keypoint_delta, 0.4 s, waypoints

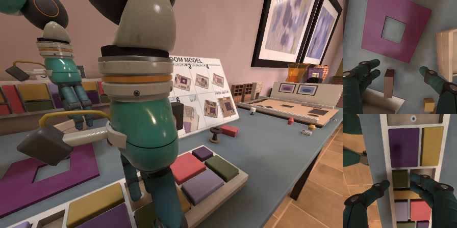R -28 167 113, 0 100 1, -53 -1 85, 40, tips 0 -29 145, 12 28 146, -12 28 146. L -255 120 306, 0 100 1, -80 -1 60, 78, tips 0 48 145, 12 -47 147, -12 -47 146. Base. Camera 226, 0 33 94, 100 0 0

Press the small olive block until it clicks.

R501503501487499518509499481t500509500i500492500m500492500 L500500500t500500500i500500500m500501500 B500500500
